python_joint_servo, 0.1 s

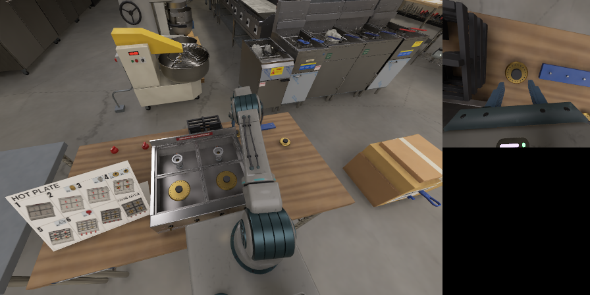R joints 9 72 -10 51 12 58 -33, 731 -158 97, 1 0 -100, 24 -97 0, 50. Torso joints 604. Base. Head -14 52. Camera -4 132 849, 60 -15 -78, -24 -97 0
arm.servo_j([0.159, 1.261, -0.181, 0.885, 0.211, 1.005, -0.574])
arm.gripper.move(0.050)
torso.move(0.604)
base.move(0.000, 0.000, 0.000)
head.move(-0.244, 0.902)

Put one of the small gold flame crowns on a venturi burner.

arm.servo_j([0.167, 1.322, -0.171, 0.849, 0.217, 0.978, -0.569])
head.move(-0.246, 0.902)
